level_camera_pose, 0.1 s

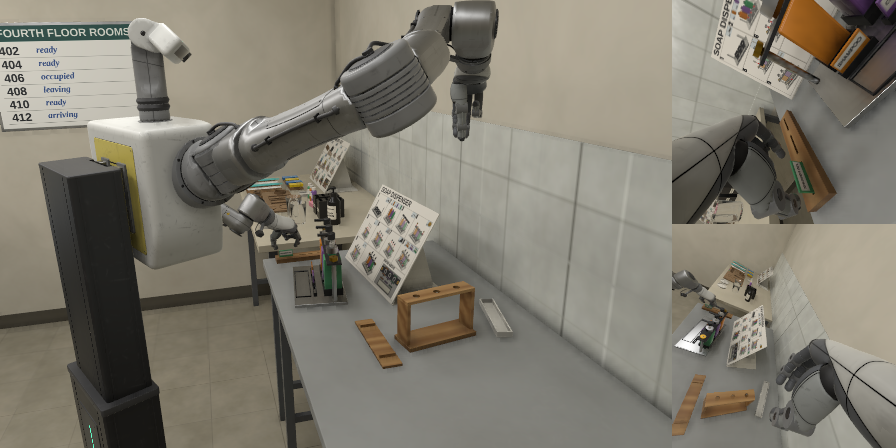R 257 152 1116, -1 100 0, 23 0 97, 32, tips 15 26 134, 26 74 135, 7 75 136, -11 44 71. L -199 641 1822, -9 87 48, -96 6 -27, 36, tips 13 -14 134, 16 -86 135, 7 -47 80, -11 -43 71. Base. Camera 1550, -1 30 96, 100 3 0
R564538529499600500523500597032t500500500i500500500m500500500r500500500 L450660706491587548404506473036t500500500i500500500m500500500r500500500 B500500500

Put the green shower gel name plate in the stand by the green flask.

Rr500501499 L450664706492587548404506473036r500500499
